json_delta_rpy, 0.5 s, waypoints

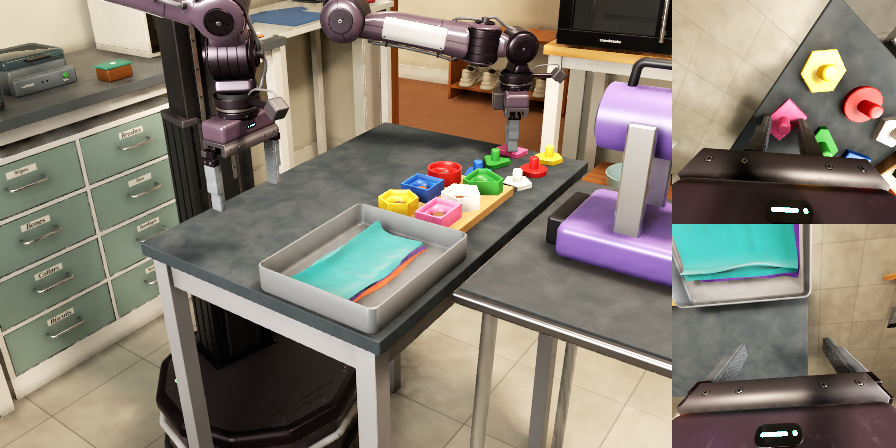R 417 -196 135, 0 0 -100, 26 -97 0, 110. L 382 474 27, 0 0 -100, 71 -71 0, 36. Base. Camera 1307 -673 570, -72 52 -45, 60 80 -5

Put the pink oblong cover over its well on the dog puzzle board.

{"right": {"position": {"x": -0.1, "y": -1.0, "z": -0.2}, "rotation": {"roll": 0.4, "pitch": -0.2, "yaw": -0.1}}, "left": {"position": {"x": -0.2, "y": 0.8, "z": 0.9}, "rotation": {"roll": 0.0, "pitch": -0.1, "yaw": 0.0}, "grip": 0.24}}
